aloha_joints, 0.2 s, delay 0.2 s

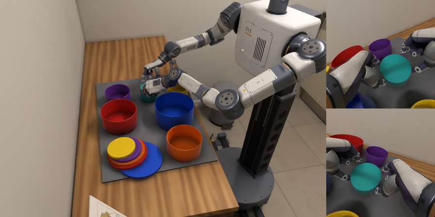R joints -28 44 16 120 36 -41 44, 453 -390 84, 32 32 -89, 90 -39 19, 29, tips 12 17 124, 13 78 125, 6 44 69, -10 41 60, -22 40 55. L joints 57 -10 -90 73 16 -50 85, 491 -302 84, 2 -41 -91, -91 37 -18, 29, tips 11 -17 124, 14 -78 125, 6 -44 68, -10 -41 60, -22 -40 55. Torso joints 766. Base. Camera 952 745 935, -35 -68 -64, -89 46 -1
[1.002, -0.181, -1.571, 1.267, 0.287, -0.868, 1.478, 0.30, 0.011, -0.017, 0.124, 0.014, -0.078, 0.125, 0.006, -0.044, 0.068, -0.010, -0.041, 0.060, -0.022, -0.040, 0.055, -0.491, 0.767, 0.277, 2.087, 0.625, -0.720, 0.770, 0.30, 0.012, 0.017, 0.124, 0.013, 0.078, 0.125, 0.006, 0.044, 0.069, -0.010, 0.041, 0.060, -0.022, 0.040, 0.055, 0.766, 0.000, 0.000, 0.000]

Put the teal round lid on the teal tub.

[1.040, -0.233, -1.550, 1.154, 0.512, -0.855, 1.351, 0.14, 0.015, -0.020, 0.124, 0.016, -0.073, 0.125, 0.006, -0.044, 0.068, -0.011, -0.041, 0.060, -0.021, -0.040, 0.055, -0.406, 0.848, 0.222, 2.028, 0.748, -0.817, 0.796, 0.14, 0.015, 0.020, 0.124, 0.016, 0.073, 0.125, 0.006, 0.044, 0.069, -0.010, 0.041, 0.060, -0.021, 0.040, 0.055, 0.766, 0.000, 0.000, 0.000]
